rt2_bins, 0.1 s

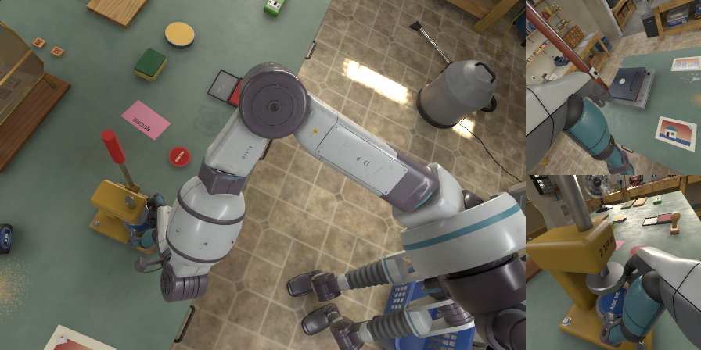R 687 -515 40, 54 -46 -70, -64 -77 0, 34, tips 24 21 138, 23 95 140, 8 54 93. L 846 -76 587, 0 0 -100, -100 0 0, 119, tips 22 14 152, 30 -130 154, 6 -130 154. Camera 648 -289 984, -32 -23 -92, -90 37 23

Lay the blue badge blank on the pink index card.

0 128 128 127 128 128 128 190 128 130 126 129 126 125 128 128 128 128 128 128 128 128 128 0 128 128 128 128 128 128 128 128 128
